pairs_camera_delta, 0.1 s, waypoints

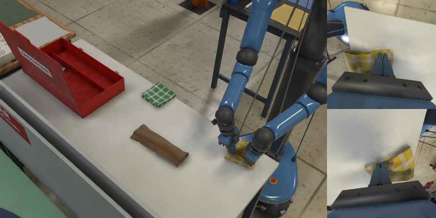R 317 192 1606, 26 74 62, 68 -60 43, 3. L 398 240 1567, -2 57 82, -67 60 -44, 5. Base. Camera 1305, 3 -69 -72

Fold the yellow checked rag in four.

R: position x=-3 y=-1 z=-6 rotation rx=+0.1 ry=-3.4 rz=-2.4 grip=+2 | L: position x=+0 y=+1 z=+1 rotation rx=+0.2 ry=+0.1 rz=-0.1 grip=-1 | base forward=+0 left=+0 turn_left=+0.0
